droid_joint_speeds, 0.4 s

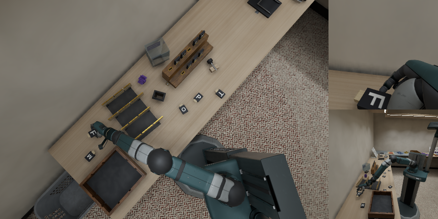R joints 37 67 76 -18 46, 683 -432 52, 59 9 -80, 30 -95 11, 21, tips 16 21 124, 16 72 125, 7 44 66. Torso joints 672. Base. Camera 291 -248 1221, -4 -18 -98, -97 23 0

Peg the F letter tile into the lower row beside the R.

[0.13, -0.12, 0.23, -0.62, -0.84, 0.93, 0.000, 0.003, -0.002, -0.002, -0.003, -0.002, 0.000, 0.003, -0.004, 0.000, 0.000, 0.000, 0.000]
